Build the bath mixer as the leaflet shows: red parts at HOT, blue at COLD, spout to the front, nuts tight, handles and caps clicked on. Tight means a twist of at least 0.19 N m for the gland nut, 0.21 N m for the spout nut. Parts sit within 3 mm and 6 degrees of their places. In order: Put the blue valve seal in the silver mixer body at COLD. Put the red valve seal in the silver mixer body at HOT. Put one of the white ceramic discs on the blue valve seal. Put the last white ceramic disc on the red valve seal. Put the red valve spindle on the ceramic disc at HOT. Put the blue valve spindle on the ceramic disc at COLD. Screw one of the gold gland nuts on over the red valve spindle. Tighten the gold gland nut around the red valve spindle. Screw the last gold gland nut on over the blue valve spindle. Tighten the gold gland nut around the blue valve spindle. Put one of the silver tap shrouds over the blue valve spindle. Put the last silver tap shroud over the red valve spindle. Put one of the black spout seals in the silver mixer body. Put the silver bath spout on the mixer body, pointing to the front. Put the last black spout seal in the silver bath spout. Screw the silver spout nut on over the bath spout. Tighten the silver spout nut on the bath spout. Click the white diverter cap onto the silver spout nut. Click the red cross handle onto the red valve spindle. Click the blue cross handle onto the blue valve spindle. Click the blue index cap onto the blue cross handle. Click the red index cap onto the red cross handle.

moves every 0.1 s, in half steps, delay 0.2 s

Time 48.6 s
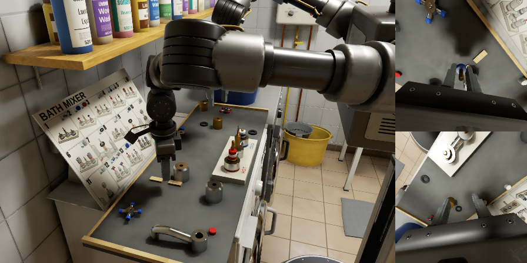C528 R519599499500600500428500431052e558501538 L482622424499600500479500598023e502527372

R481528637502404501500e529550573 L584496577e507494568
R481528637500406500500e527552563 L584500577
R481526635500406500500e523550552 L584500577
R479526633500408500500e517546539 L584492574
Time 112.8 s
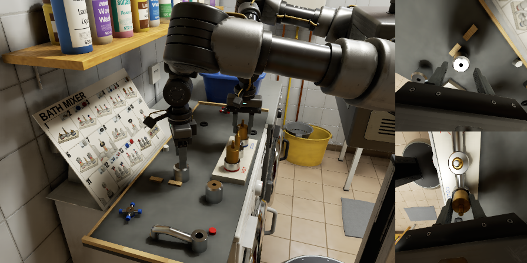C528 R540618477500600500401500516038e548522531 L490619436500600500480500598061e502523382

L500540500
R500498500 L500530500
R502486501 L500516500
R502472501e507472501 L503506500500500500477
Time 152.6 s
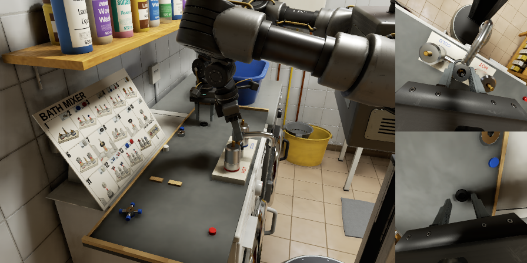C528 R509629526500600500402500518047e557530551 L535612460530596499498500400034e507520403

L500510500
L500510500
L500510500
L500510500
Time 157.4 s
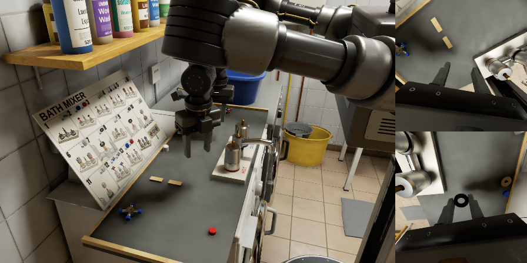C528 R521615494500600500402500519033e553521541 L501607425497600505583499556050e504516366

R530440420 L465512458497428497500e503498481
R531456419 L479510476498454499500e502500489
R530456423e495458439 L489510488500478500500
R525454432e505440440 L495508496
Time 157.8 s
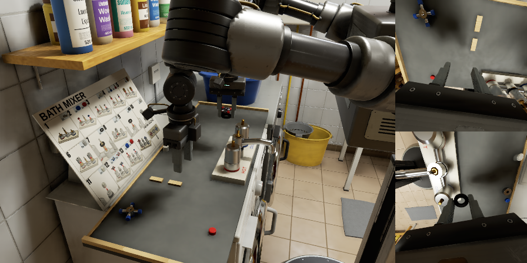C528 R527603477500600500402500519033e551513531 L492610415500600500537500593050e504517361

R524472436e501458445
R523502443e491492452
R516536464
R506556484
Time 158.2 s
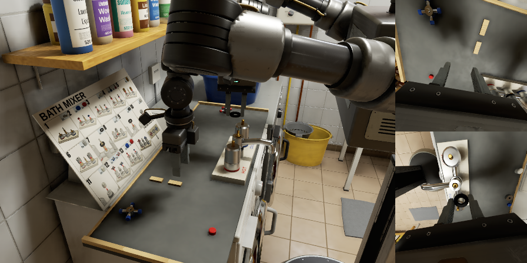C528 R533596463500600500402500519033e550504519 L491611414500600500531500595050e504517360

R501556496
R500542500
R500524500
R501512498
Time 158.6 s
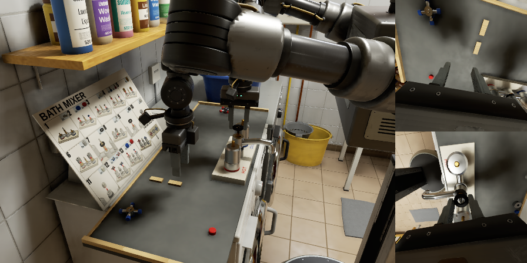C528 R534606460501600500402501519033e547510514 L491611415500600500531500595050e504517360

hold
hold
hold
hold
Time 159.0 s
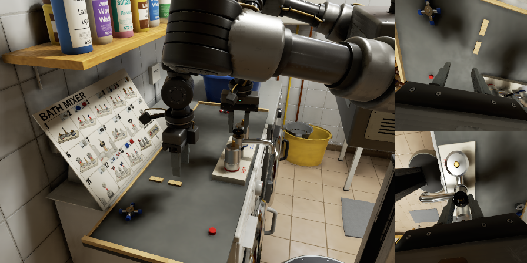C528 R534608459500600500402500519033e546513514 L491611415500600500531500595050e504517360

hold
R500500500
R502504501
R502506501
R502508501
R500510500
R501512498
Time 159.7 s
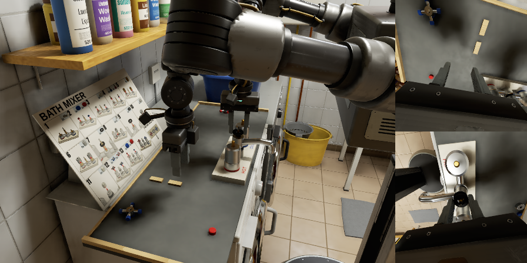C528 R534609460500600500402500518033e546513514 L491611415500600500531500595050e504517360

R500510500
R500508500
R500506500
hold
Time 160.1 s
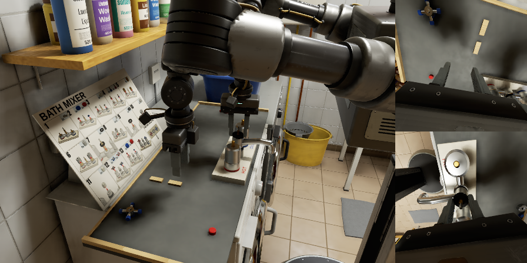C528 R534611459500600500402500518033e545515513 L491611415500600500531500595050e504517360

R502504501
hold
hold
R500500500500500500500
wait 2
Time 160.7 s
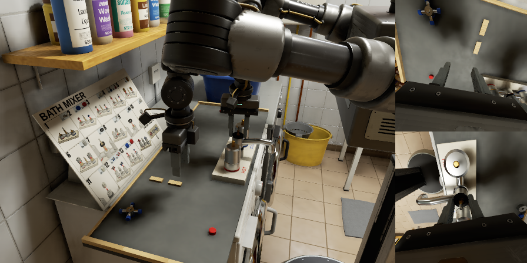C528 R534611459500600500402500519033e545515513 L491611415500600500531500595050e504517360

hold
R500500500500500500514
R500500500500500500511
hold
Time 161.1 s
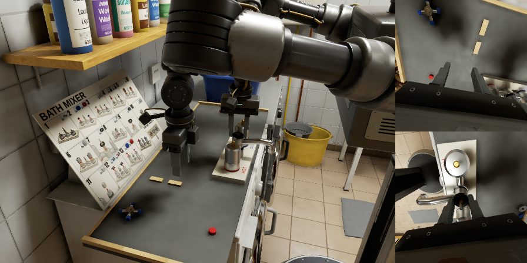C528 R534611459500600500402500519033e545515513 L491611415500600500531500595050e504517360

hold
hold
R502490501
R502478501
R499454502
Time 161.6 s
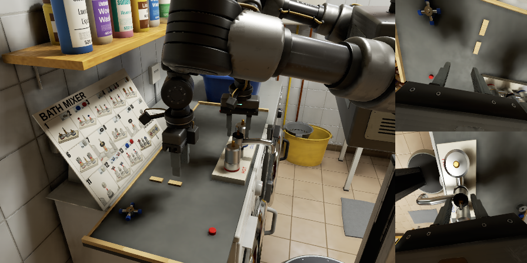C528 R534611459500600500402500519044e545515513 L491611415500600500531500595050e504517360

R496434505500498500500
R483436517500488500500
R468454533500476500500
R447486552500462500500
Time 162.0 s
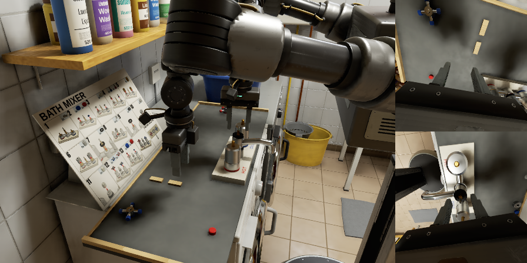C528 R534603460500600500402500518044e547509515 L491611415500600500531500595050e504517360

R431512567500454500500e508500528
R424534572500450500500e501512523
R425542570500448500500
R428546567500448500500
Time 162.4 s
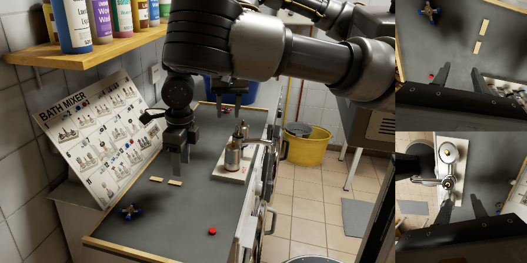C528 R524599469500600500400500495044e550506520 L491611415500600500531500595050e504517360

R429548568502448501500
R428550570500450503500
R427550569500450503500
R427550569500448500500
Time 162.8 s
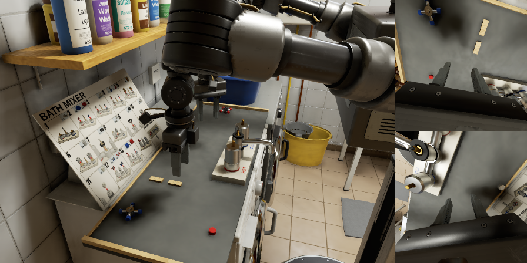C528 R509608483501600500408501460044e548511523 L491611415500600500531500595050e504517360

R428548567502448501500e482556487
R433546561500454503500e482568490
R447546552500462503500e485568490
R467542532500476500500e488558487
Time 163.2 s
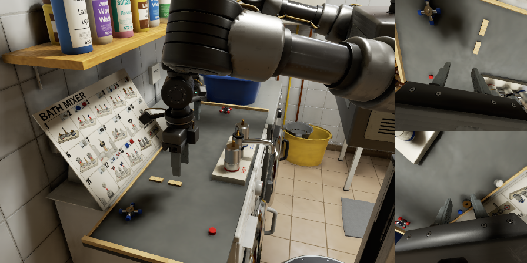C528 R495617497501600500428500431044e546519521 L491611415500600500531500595050e504517360

R484534515e491546492
R496522502
R500514497502500501500
hold
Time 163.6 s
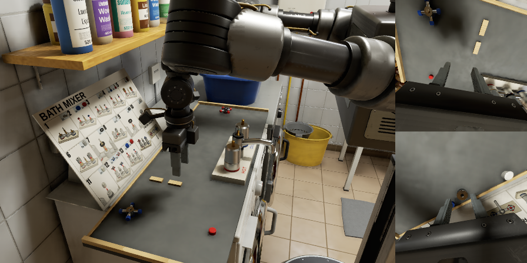C528 R487625504501600499442500419044e543531519 L491611415500600500531500595050e504517360

hold
R500500500
hold
hold
R500512500
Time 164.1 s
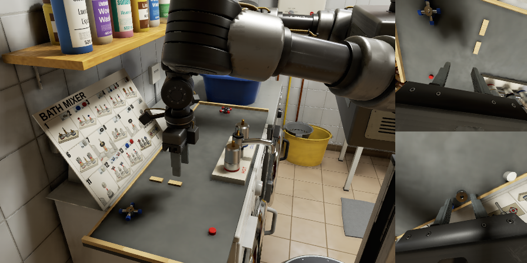C528 R487627504500600500442500419044e543533518 L491611415500600500531500595050e504517360

R497524500
R497532500
R498530499
R500520500
R500508500500500500475
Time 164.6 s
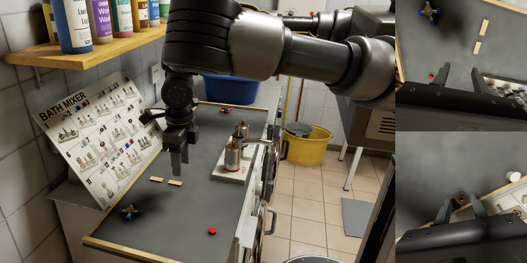C528 R486631504500600500442500419044e542536517 L491611415500600500531500595050e504517360

hold
hold
hold
hold
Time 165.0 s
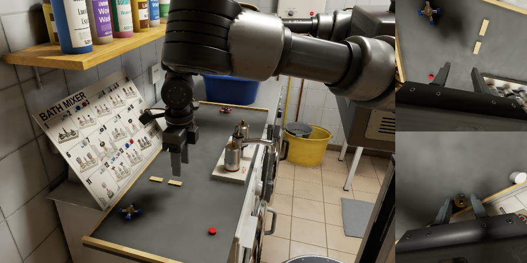C528 R486634504500600500442500419042e542538516 L491611415500600500531500595050e504517360

hold
R500496500
R501486498
R505472497499494502500
R519452485499464502500
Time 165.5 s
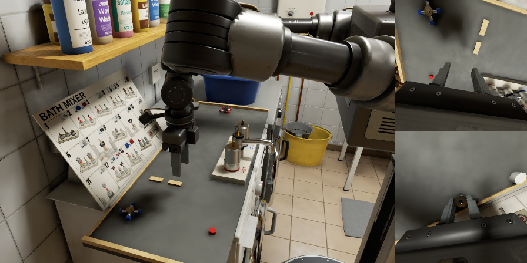C528 R486634504501600500442500419027e542538516 L491611415500600500531500595050e504517360

R534440471500430500500
R545440457500406500500
R552452453501398498500e514442515
R552468453500396500500
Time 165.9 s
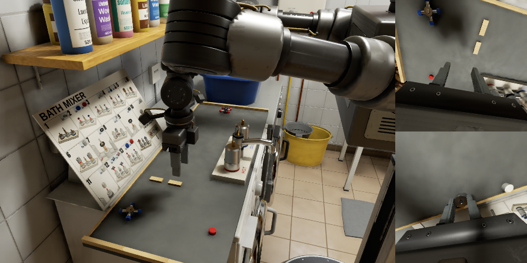C528 R489626501500600500462500408027e544529520 L491611415500600500531500595050e504517360

R549482453498394499500
R548492457500394497500
R551496454500392497500e504476490
R551494451500392500500e504478490
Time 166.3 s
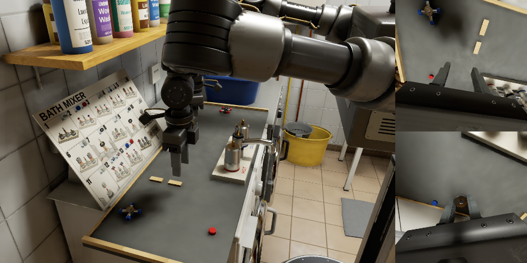C528 R499618492499600500532500405027e546519522 L491611415500600500531500595050e504517360

R549488453500394500500
R549480453500396500500
R552468453498398499500
R553452451498396499500
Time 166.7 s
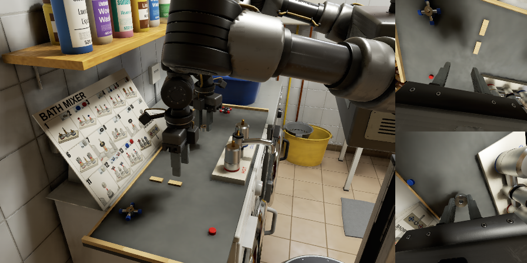C528 R509617482500600500588500452027e547513519 L491611415500600500531500595050e504517360

R555438450500394500500
R553428451500394500500
R551430454501396498500
R548442454500398497500e531434461
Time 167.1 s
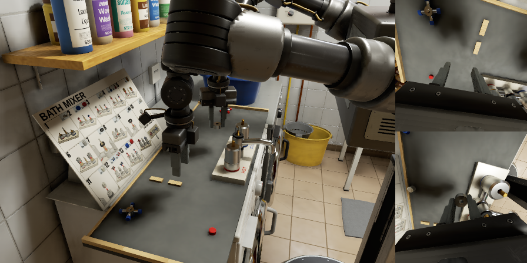C528 R520609473499600500597501523027e550501514 L491611415500600500531500595050e504517360

R545462457500406497500e527448460
R540492463500418500500
R532520470500432500500
R519532482500460500500
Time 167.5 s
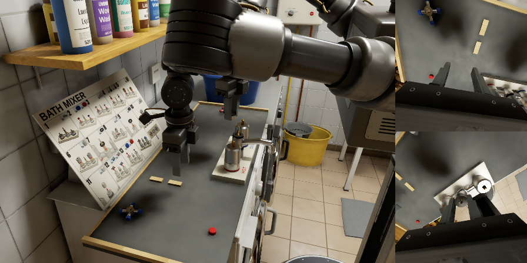C528 R530597464500600500559500581027e556488506 L491611415500600500531500595050e504517360

R508532494498484499500
R500522500
R499514502
R500504500
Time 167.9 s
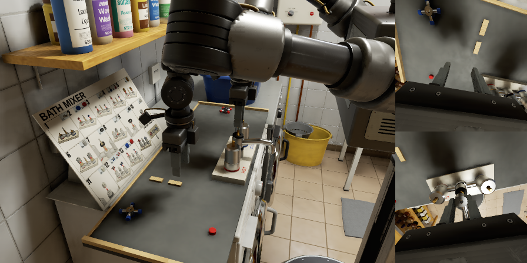C528 R534602459500600500530500595027e555489502 L491611415500600500531500595050e504517360

hold
hold
hold
hold
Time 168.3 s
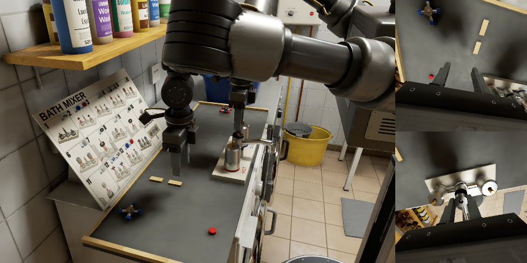C528 R534604459500600500531500595027e554491502 L491611415500600500531500595050e504517360

R502502501
R502506501
R503508500
R501510498
R500512500
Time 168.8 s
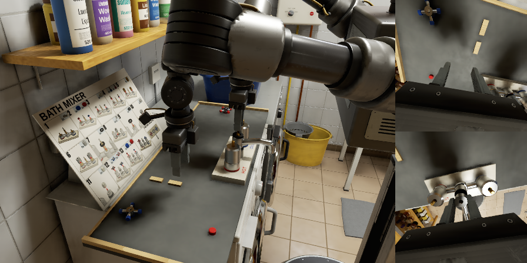C528 R534604460500600500531500595027e554491502 L491611415500600500531500595050e504517360

R500512500
R500510500
R500510500
R502510501
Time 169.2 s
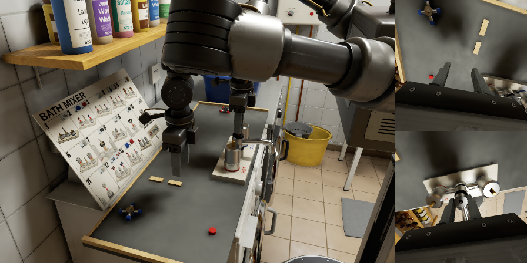C528 R534607459500600500531500595027e553493501 L491611415500600500531500595050e504517360

R502510501
R500508500
hold
R500500500
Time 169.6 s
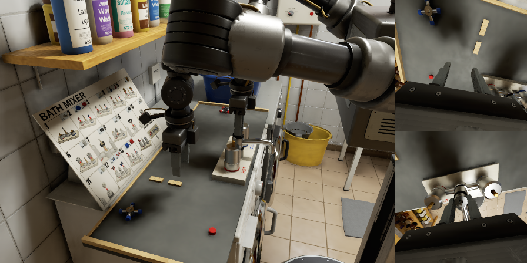C528 R534608459500600500531500595027e552494501 L491611415500600500531500595050e504517360

hold
hold
hold
hold
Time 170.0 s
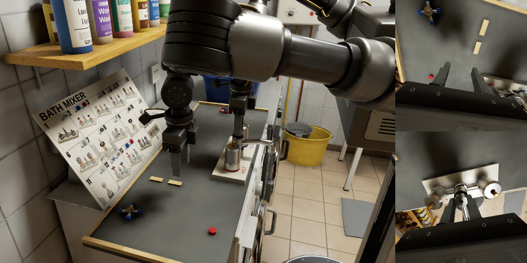C528 R534608459500600500531500595027e552494501 L491611415500600500531500595050e504517360

hold
R500500500500546500500
R500502500500594500500
R500502500500620500500
R499502502500622500500e491518513
R499502502500622500500
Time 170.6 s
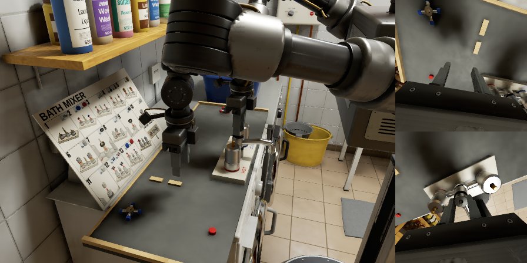C528 R534608459500600500558500582027e552496503 L491611415500600500531500595050e504517360

R499502502500624500500
R499502502500622500500
R499502502500620500500
R499502502500622500500e494520510
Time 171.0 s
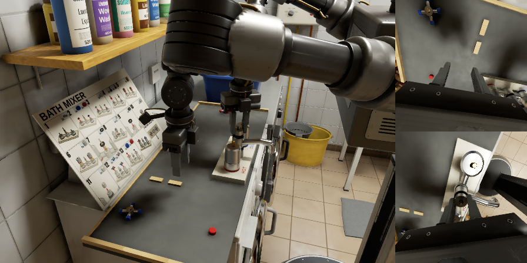C528 R534608459500600500599500511027e550500506 L491611414500600500531500595050e504517360

R499502502500624500500
R499502502500624500500
R499502502500622500500
R499502502498622499500e494520510
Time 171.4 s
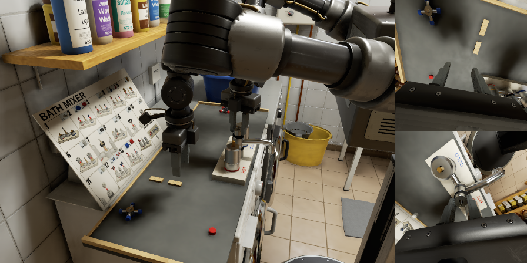C528 R534608459500600500574500433027e548504509 L491611415500600500531500595050e504517360

R499502502500622500500
R500502503500622500500
R500502503500622500500
R500502503500622500500e495520509
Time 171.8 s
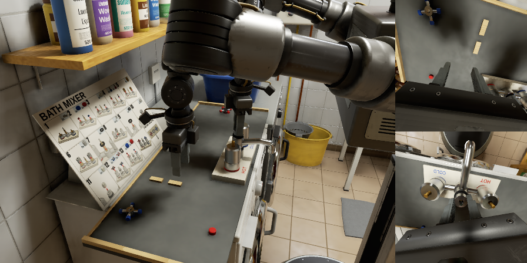C528 R534608460500600500499500400027e547508511 L491611415500600500531500595050e504517360

R502502501500620500500
R502502501500622500500
R502502501500624500500
R502502501500622500500e496520507
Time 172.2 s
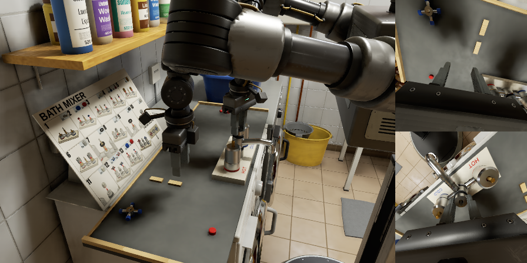C528 R534608460500600500425500434027e546512513 L491611415500600500531500595050e504517360

R500502500500622500500e499508502
R500502500500622500500e501494498
R500502500500624500500
R500502500500622500500e497510503
